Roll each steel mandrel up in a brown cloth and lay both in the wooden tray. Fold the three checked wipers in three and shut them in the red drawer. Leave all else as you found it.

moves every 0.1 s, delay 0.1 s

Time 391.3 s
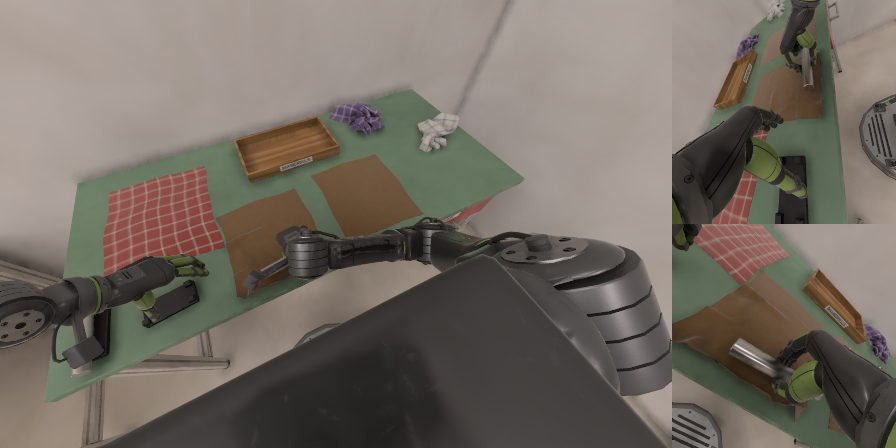C557 R470637311500600500450500587021t515528624i524564625m507565625r490543556l478542550e553613310 L415623285500600500443500418096t515513623i521394624m504394625r487393621l472396602e369557199 E475558

R495495504500501500500
R492495505
R491495505500502501500e490497504
R490495505500502501500e489497504
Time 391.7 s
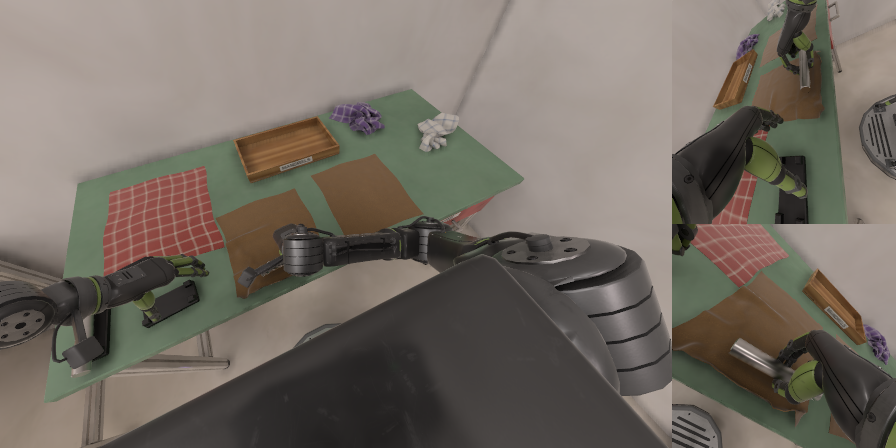C557 R468637313501600500451501587021t515528624i524564625m507565625r490543556l478542550e551613310 L415623285500600500443500418096t515513623i521394624m504394625r487393621l472396602e369557199 E475558

R490496506500502500500e488498503
R489497507500502500500e487499502
R488497507501502501500e487499502
R488498507501502501500
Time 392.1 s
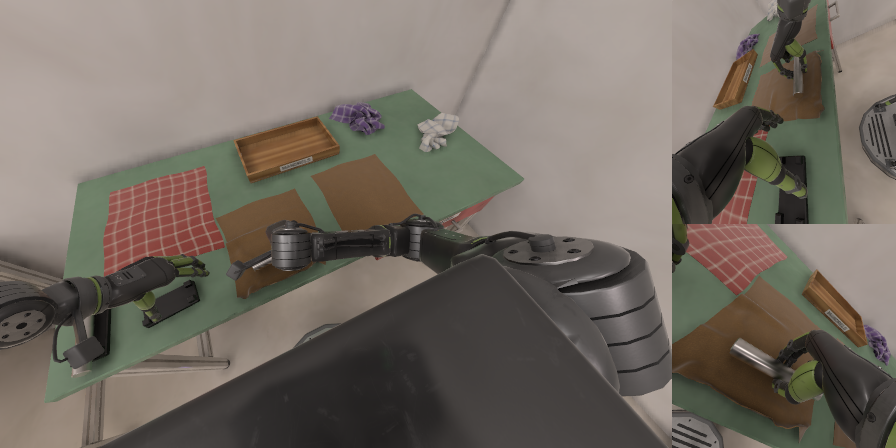C557 R463637315500600500454501589021t515528624i524564625m507565625r490543556l478542550e546612311 L415623285500600500443500418096t515513623i521394624m504394625r487393621l472396602e369557199 E475558

R490500506500502500500
R493501505
R496502502
R500503501
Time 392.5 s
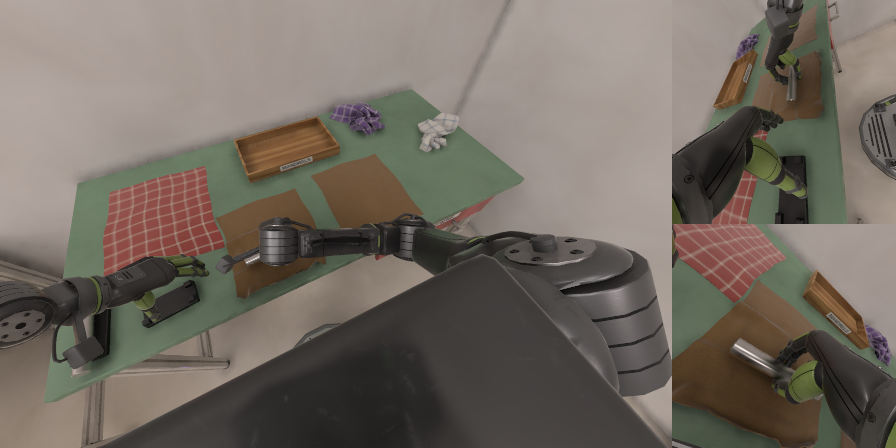C557 R458638318500600500456500590021t515528624i524564625m507565625r490543556l478542550e542612311 L415623285500600500443500418096t515513623i521394624m504394625r487393621l472396602e369557199 E475558

R501505500
R502503500
hold
R501498499500501500500
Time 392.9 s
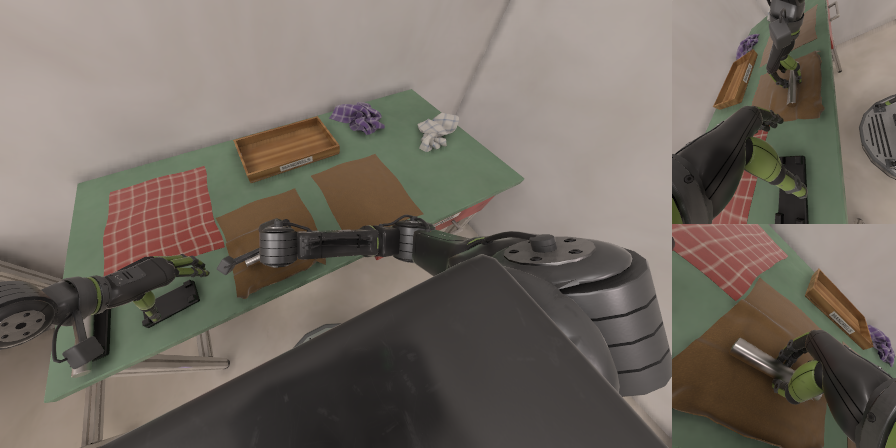C557 R457641319500600500456500590021t515528624i524564625m507565625r490543556l478542550e542612310 L415623285500600500443500418096t515513623i521394624m504394625r487393621l472396602e369557199 E475558

hold
hold
R502500499m499485494
Rt502522493i498489497m499490496r500499502l500499501
R501499499t501507498i499499499m499498499r500498507l501499503
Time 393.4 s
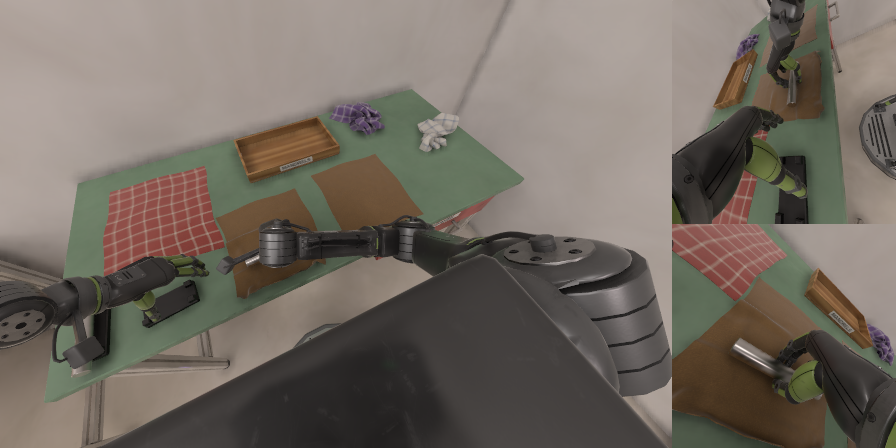C557 R457641319500600500457500590021t515528624i524564625m507565625r490543556l478542550e542613310 L415623285500600500443500418096t515513623i521394624m504394625r487393621l472396602e369557199 E475558

Rt500497500i499505500m500504500r500498506l501498507
Rt500495500i499506500m500505500l500499505
Ri500505500m500504500r500500502
Ri500502500r500500502l500500502
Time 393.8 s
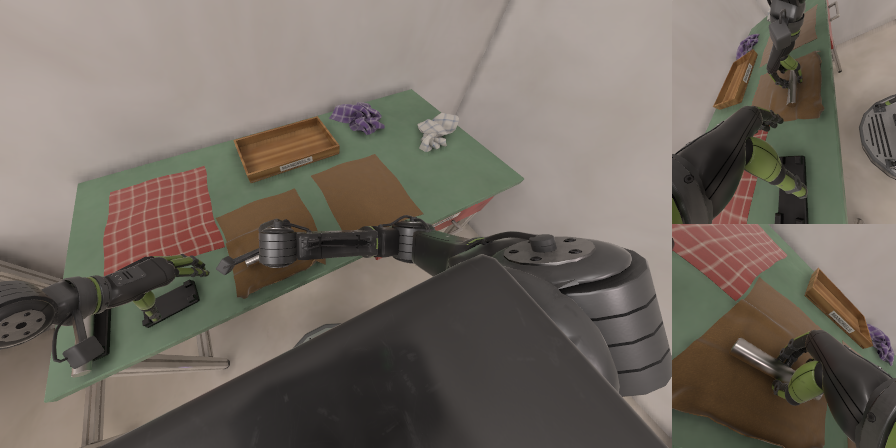C557 R457641319500600500457500590028t515526624i523568625m506568625r490540562l479540556e541613310 L415623285500600500443500418096t515513623i521394624m504394625r487393621l472396602e369557200 E475558

R502499500r500500502
Rr500500502
Rm500499500r500500502l501500501
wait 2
Rl500500501
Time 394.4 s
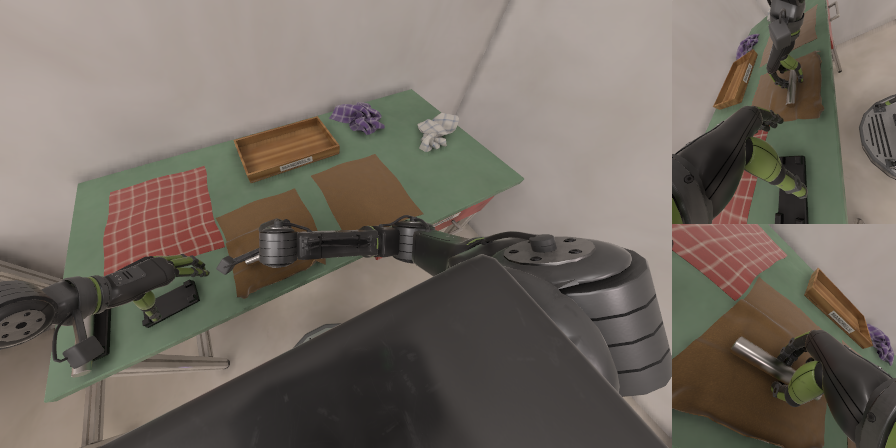C557 R457641319500600500457500590032t515523624i524570625m506570625r490540566l479539559e542613310 L415623285500600500443500418096t515513623i521394624m504394625r487393621l472396602e369557200 E475558

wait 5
R501490499t500494500i500506500m500507500 L502499500500501500500t500488501i500516501m500513500r500513500l500509505
R501481499 L503499500500502500500
R501477500 L504499500500502500500t500487500i500513500m500513500r500512500l500509504
R501479500500499500500 L505499500500502500500t500487500i500512500m500512500r500512500l500509503
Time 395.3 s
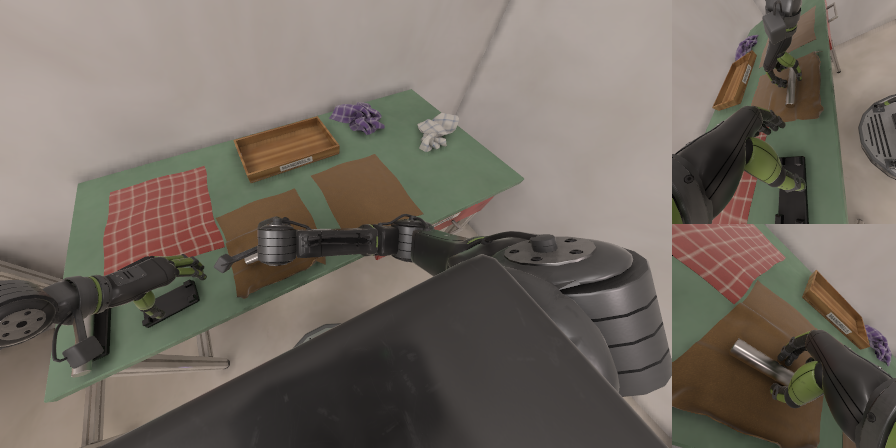C557 R457637319500600500457500590041t515519624i524575625m506575625r490540566l479540560e541612311 L415623285500600500442500419082t515503624i521408625m504404625r487404621l472403606e369557200 E475558

R501484499500495500500 L506499500500503500500t500486500i500513500m500512500r500512500l500509502
R503489499500491500500e505493509 L506499500501503500500t500487500i500506500m500512500r500512500l500509501
R505491500500489500500e511492511 L506499500500503500500t500495500i500505500m500505500r500505500l500506500
R507491499500487500500 L507499501500504500500t500497500m500505500r500505500l500505500
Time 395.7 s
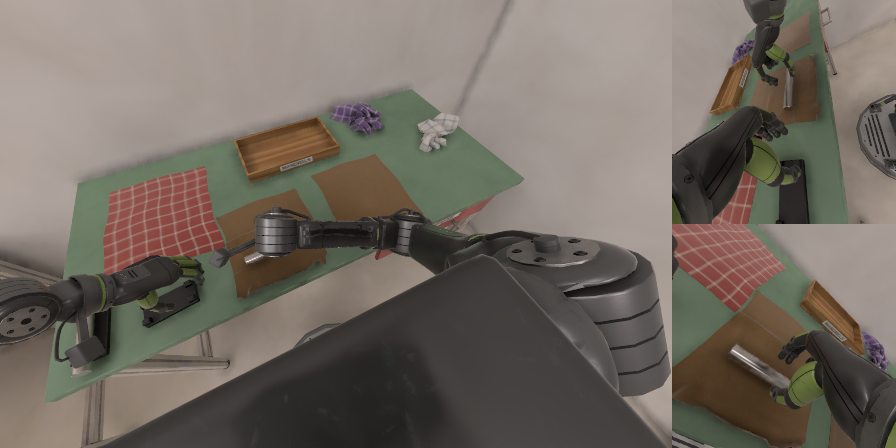C557 R457631319500600500452500588044t515518624i524576625m506576625r490540566l479540560e540610314 L417623286500600500439500421055t515489624i521421625m504417625r487416621l472413609e369558201 E475558

R509491499500486500500 L508499502500504501500t500501500i501500500m500500501l500504500e498498508
R511492499500485501500 L508500502500504501500t500493500i500503500m500502500
R513494498500485501500 L509499502500505500500t500498500i500501500
R514495498500485500500 L510500501500505500500t500493499i500504499m500503499
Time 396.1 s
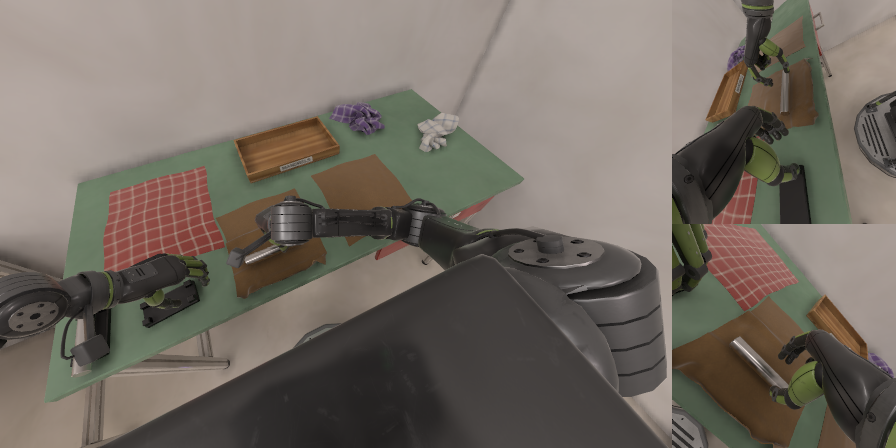C557 R461627318500600500434500575044t515517624i524576625m506576625r490540566l479540560e547606318 L419623286500600500434500425046t515484624i521423625m504422626r488423622l472420609e368557204 E475558

R514495498500485500500 L510500502500504500500t500501500i500499500m500501500
R514496498499484500500 L510500502500504500500
R514497498499484500500 L510500502500505500500
R513498498500484501500 L510500502500505500500
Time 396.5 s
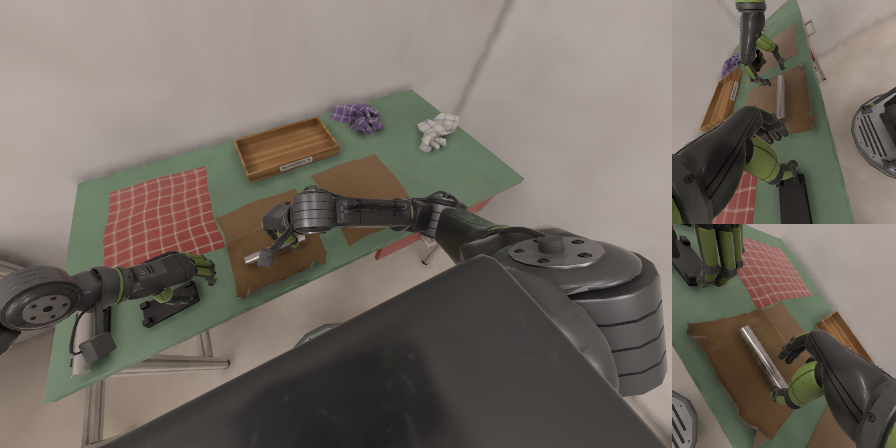C557 R466626318500600500418500557044t515517624i524576625m506576625r490540566l479540560e557603320 L423624287500600500429500430042t515481624i521424625m504424625r488423622l472421609e368559208 E475558

R513499498500484501500 L510500502500504500500
R513499498500484501500 L510500502501504499500
R513499499500484501500 L510500502501504499500
R513499498500485500500 L510500502500504500500
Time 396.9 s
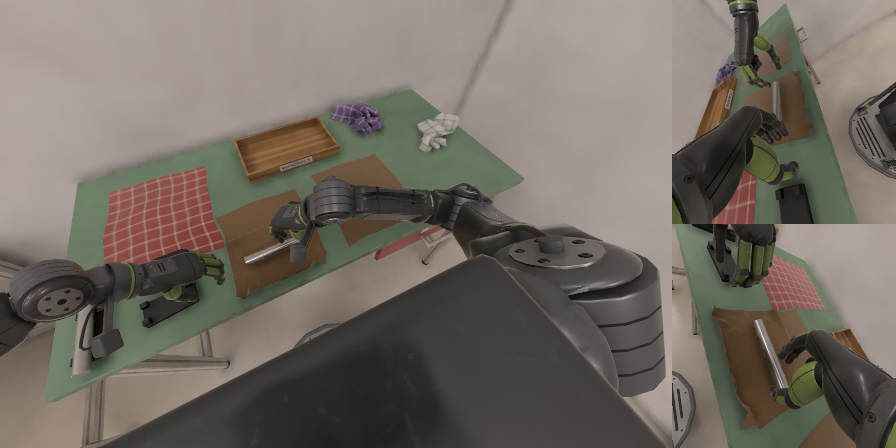C557 R472625317499600500407499536044t515517624i524576625m506576625r490540566l479540560e567598321 L427624288501600500424501435043t515482624i521424625m504424625r488423622l472421609e368560211 E475558

R513499498500485500500 L510500502500504500500
R512500498500485501500 L510501503501504500500
R512500498499485501500 L511501502501504500500
R512500498499485500500 L510501502500504500500
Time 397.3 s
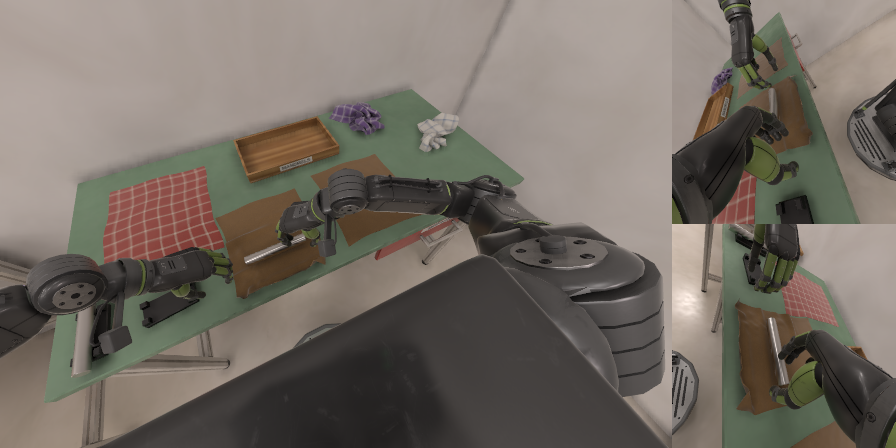C557 R477626316499600500401499513044t515517624i524576625m506576625r490540566l479540560e575593322 L431625290501600501420501440043t515482624i521424625m504424625r488423622l472421609e368562216 E475558

R512500498500486500500 L510501502500504499500
R512500498500487501500 L509501502500503499500
R511500498500487501500 L509500502500503500500
R511500498500487500500 L509500502500503500500
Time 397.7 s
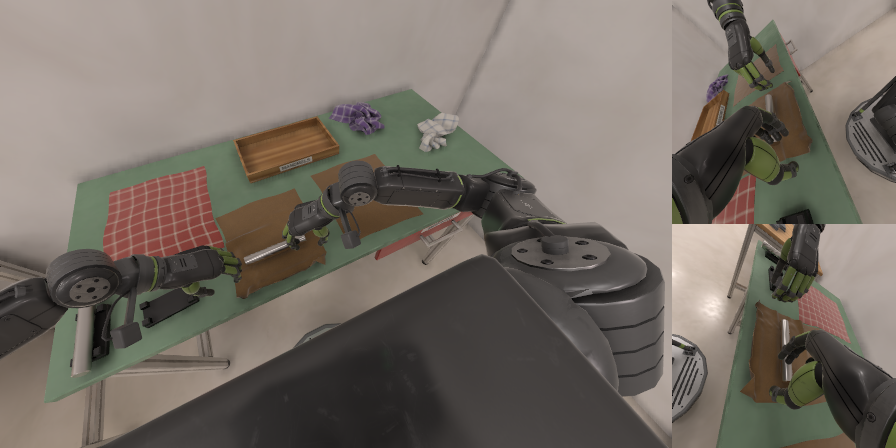C557 R481626315498600500400498494044t515517624i524576625m506576625r490540566l479540560e581588322 L434626291502600501417502444043t515482624i521424625m504424625r488423622l472421609e368563220 E475558

R510500498500488500500 L508501502501503500500
R509501498500489500500 L508501501501503500500
R509501498500490500500 L508501501500503500500
R508500498500492500500 L507501501
